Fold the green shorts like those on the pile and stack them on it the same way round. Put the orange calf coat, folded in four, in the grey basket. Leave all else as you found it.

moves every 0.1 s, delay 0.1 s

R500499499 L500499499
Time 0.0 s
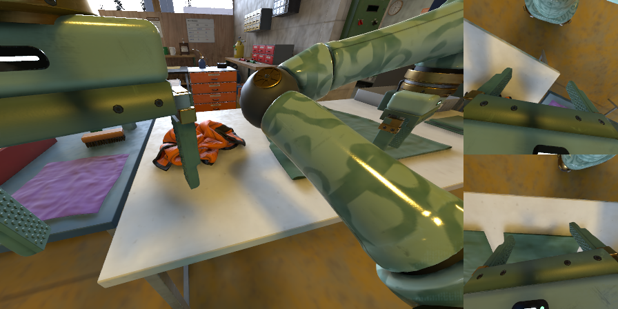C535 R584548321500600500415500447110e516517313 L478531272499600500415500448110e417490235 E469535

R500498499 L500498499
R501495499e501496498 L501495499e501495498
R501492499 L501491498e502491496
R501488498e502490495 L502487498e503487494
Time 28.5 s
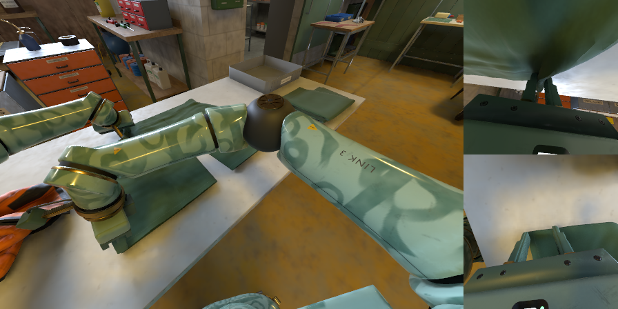C547 R434599273477595479433500574046e516538303 L393601375473578556411501455014e396540275 E488548

L498504499499499500497
hold
L499503499499500501497
hold
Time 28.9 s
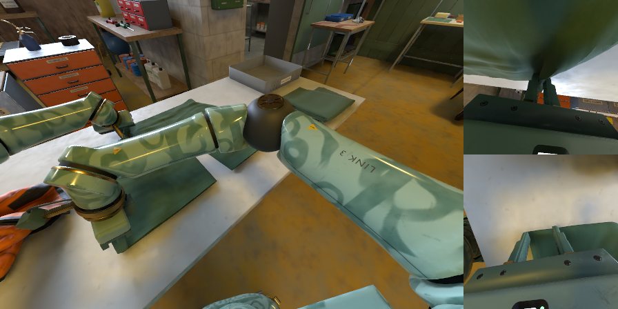C547 R434599273477595479433500574046e516538303 L392601375472579555411501455010e397540276 E488548

L498504499499500500497
hold
L498503499
hold
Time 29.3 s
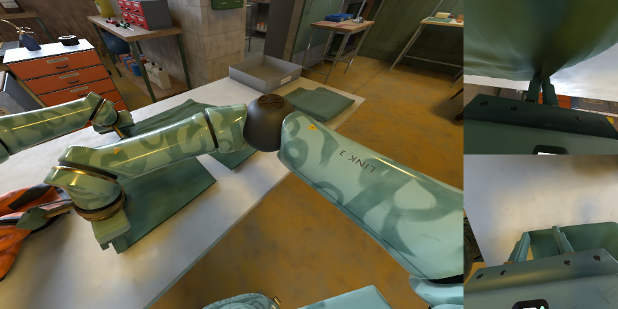C547 R434599273477595479433500574046e516538303 L392601375473579555411500455009e397540276 E488548

hold
hold
hold
hold
hold
hold
hold
hold
hold
hold
L499504499
hold
L499503499
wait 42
R500501500
R500503500
R500503500
R500503500
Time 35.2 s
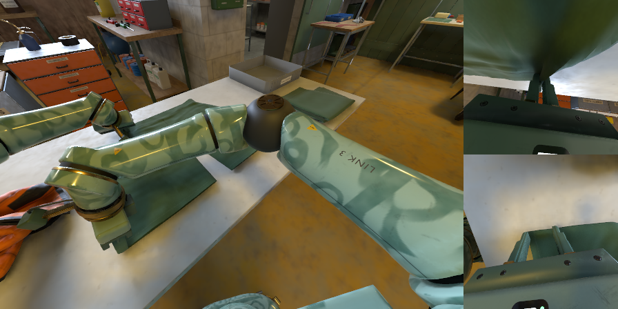C547 R434600273477595479433500575046e516539303 L393601375472579555411500455009e397540276 E488548

R500503500
R500503500
R500502500
R500503500
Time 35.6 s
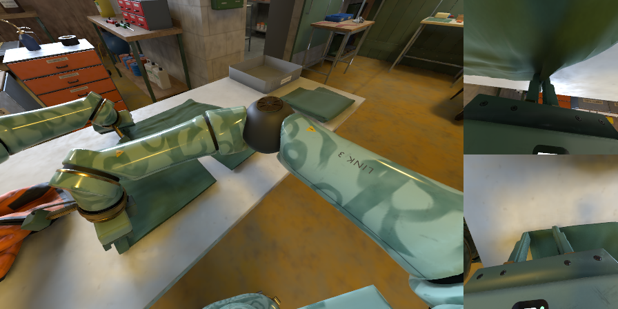C547 R434601273477595479433500575046e516539303 L393601375472579555411500455009e397540276 E488548

hold
hold
R499502500
R499502500500500500496
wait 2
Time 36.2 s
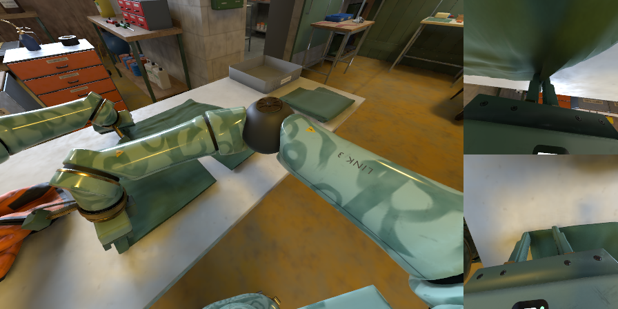C547 R434601273478595479433501575042e516540303 L392601375472579555411500455009e397540276 E488548

hold
R500503500501500501496
hold
R500502500500500500500
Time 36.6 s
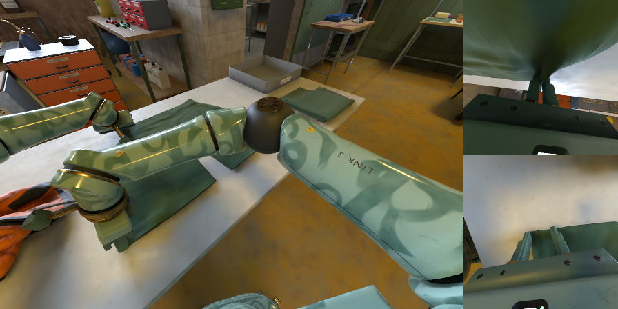C547 R434601273477595479433500575038e516540303 L392601375472579555411500455009e397540276 E488548

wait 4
R500503500
hold
hold
R500502500
hold
hold
R500503500
hold
hold
hold
R500502500
hold
hold
R500503500
hold
hold
hold
R500502500
hold
hold
R500503500
hold
hold
hold
R500502500
hold
hold
R500503500
hold
hold
hold
R500502500
hold
hold
R500503500
hold
hold
hold
R500502500
hold
R500503500
hold
hold
R500502500500500500496
hold
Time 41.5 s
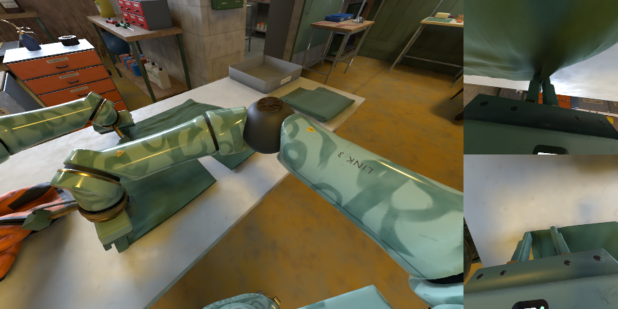C547 R434601273477595479433500575038e517540303 L392601375472579555411500455009e397540276 E488548

R500503500
hold
R500503500501500500496
hold
R499502500
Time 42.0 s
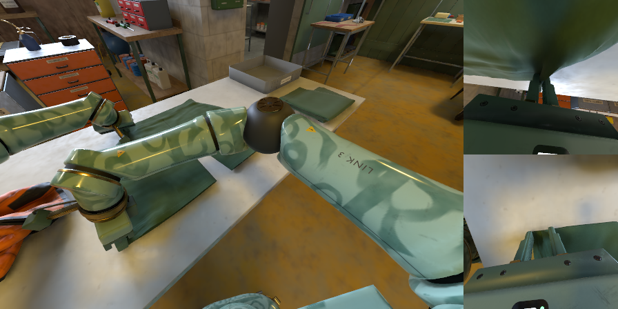C547 R434601273477595479433500575031e516539303 L392601375472579555411500455009e397540276 E488548

hold
R499503500500500500496
hold
R500502500500500500497
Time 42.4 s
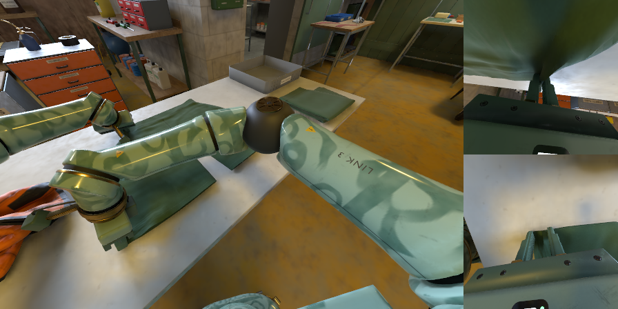C547 R434601273477595479433501575027e516539303 L392601375472579555411500455009e397540276 E488548

hold
R500503500500500500497
hold
R500502500500500500497 L498504499
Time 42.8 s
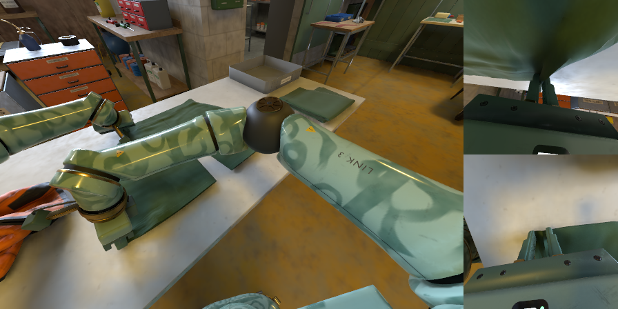C547 R434601273477595479433501575022e516540303 L392601375472579555411500455009e397540276 E488548

hold
R499503500
hold
R500502500501500500496
hold
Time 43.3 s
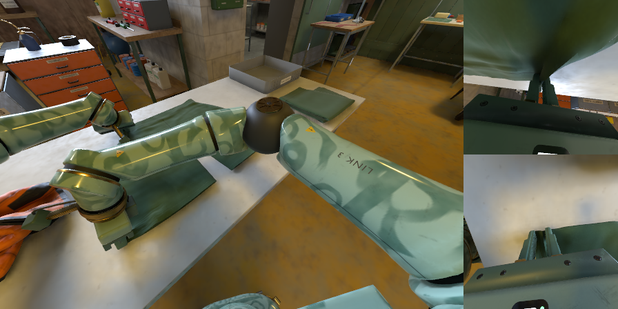C547 R434601273477595479433500575016e516539303 L392601375473579555411500455009e397540276 E488548

R500503500500500500497
hold
R499502500500500500497
hold
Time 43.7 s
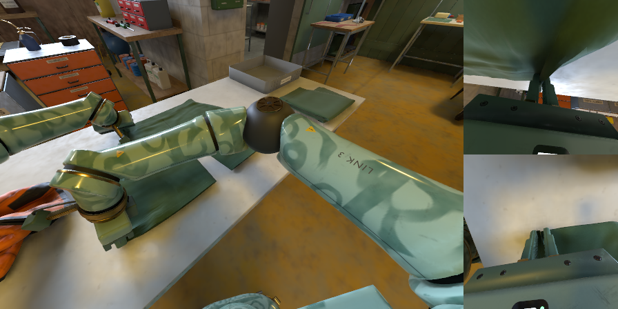C547 R434601273477595479433500575011e516539303 L392601375473579555411500455009e397540276 E488548

R500503500500500500497
hold
R500502500
hold
R500503500500500500497
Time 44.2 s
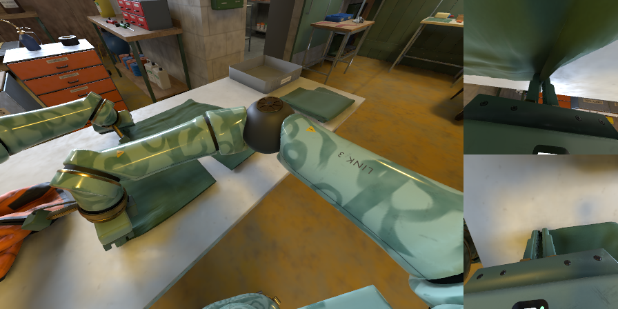C547 R434601273477595479433500575008e516540303 L392601375473579556411500455009e397540276 E488548

hold
hold
hold
hold
R500502499500500500490
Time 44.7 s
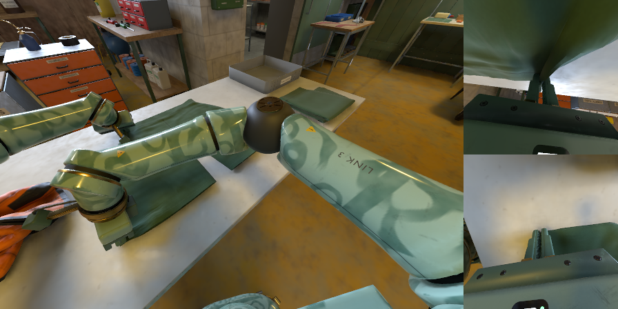C547 R434601273477595479433500575005e517540303 L392601375473579555411500455009e397540276 E488548

hold
R500503500
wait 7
R500497500 L499501499
R501492501 L499497499
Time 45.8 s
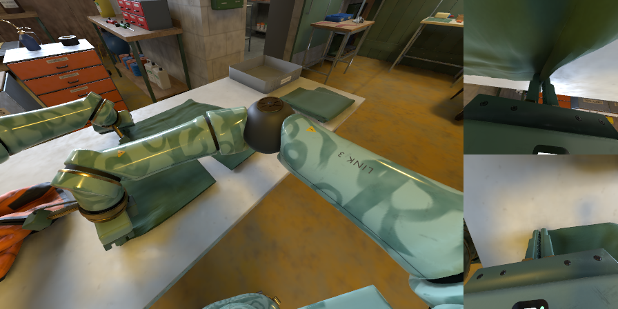C547 R434601273477595479433500575003e517540303 L392601375473579555411500455009e397540276 E488548

R503485502499499501500 L500493500
R505479504 L501488501
R507477506499500501500 L503486502
R508478507499500501500 L503486502500499500500
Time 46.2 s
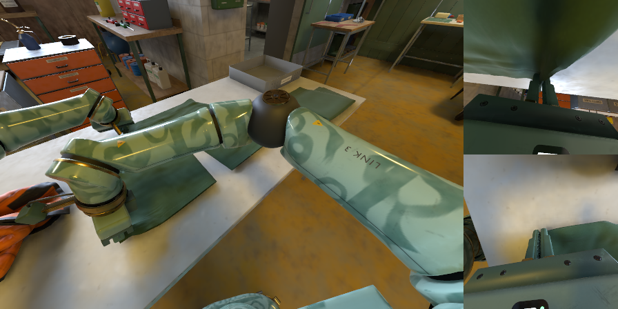C548 R435596274476595478433500574003e519536304 L393599375472579555411500455008e397538275 E488548

R509479508 L503487502
R510480508499500501500 L503487502
R511480509499500501500 L503488502
R511481510498500501500 L503489503
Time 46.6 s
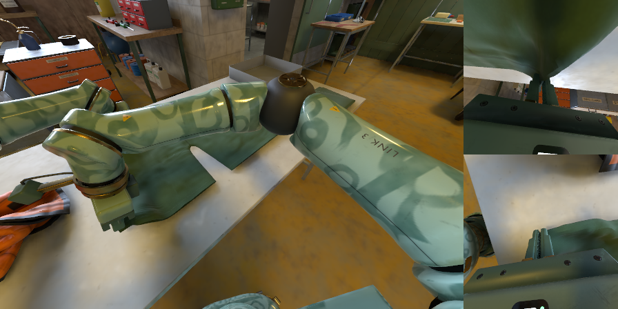C547 R439587277474594477433500574003e524532307 L394594376472579554411500454008e398535276 E488548

R511482510498500501500 L503489503
R512482510498500502500 L503490502
R513483511498500502500 L504490502
R514485512498500502500 L504491503
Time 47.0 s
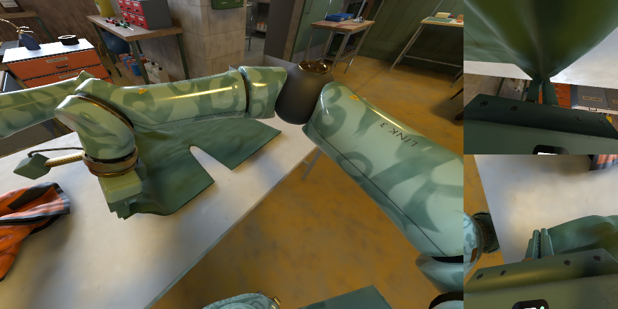C548 R444579282472593475433500574003e530529310 L395589377472579555411500454008e399533277 E488548

R514486513498500502500 L504491503
R514486512498500502500 L504491503
R515487513498499502500 L504492503
R515487513498500502500 L504493503
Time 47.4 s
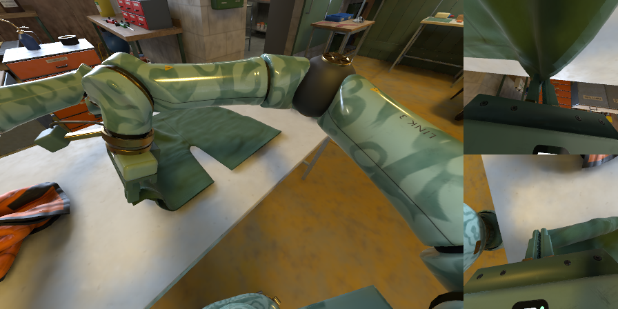C548 R449573287469591472433500574003e538527312 L397586379472579555411500454008e401532278 E488548

R515488514498500502500 L504494503
R515489513498500502500 L504493503
R516489513498500502500 L504493503
R516489514 L504493503
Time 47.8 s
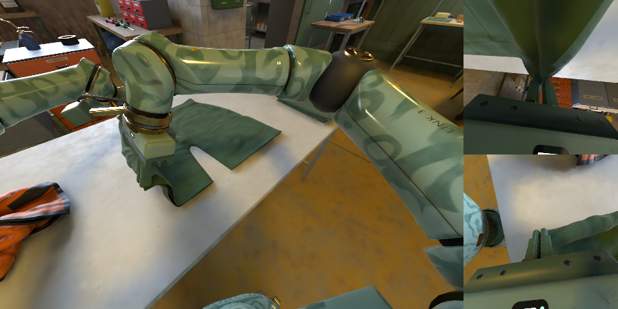C548 R456568294466589469433500574003e548526315 L398583380472579554411500454008e403530279 E488548

R516490514499500501500 L504494503
R516491514498500502500 L504494503
R513492511 L504495502
R510494508499500501500 L503496501
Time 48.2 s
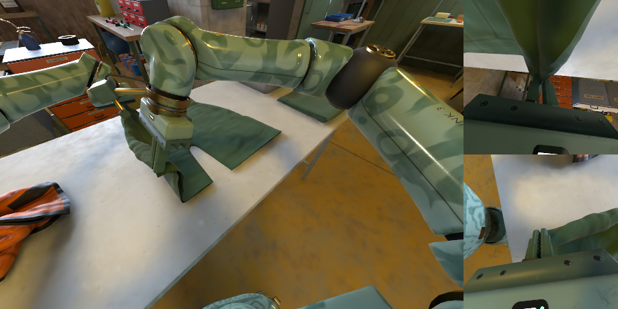C548 R463564300464587467433500574003e555526316 L400581382472579555411500454008e405530281 E488548

R505496503
hold
L500499500
hold
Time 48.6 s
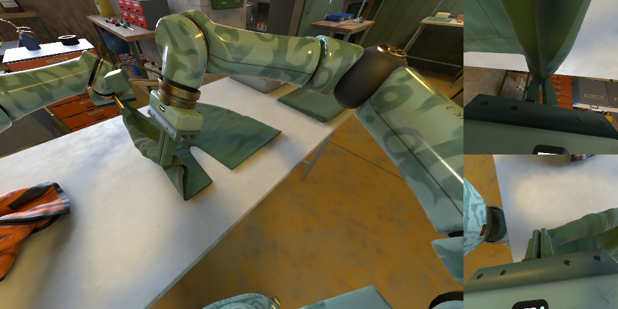C548 R465562302463587467433500574003e556525316 L400580382472579555411500454008e406530281 E488548

hold
hold
hold
hold
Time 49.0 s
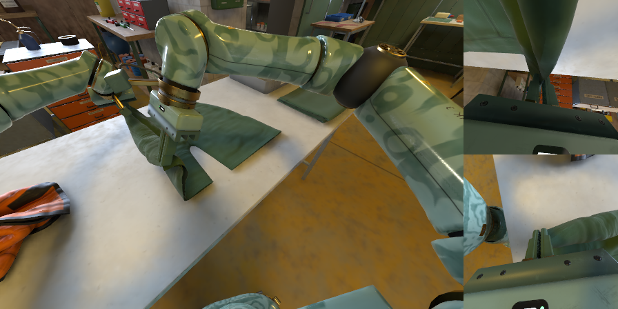C548 R465563302464587467433500574003e556525316 L400580382472579555411500454008e406530281 E488548

hold
hold
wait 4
R500494500
R500488500
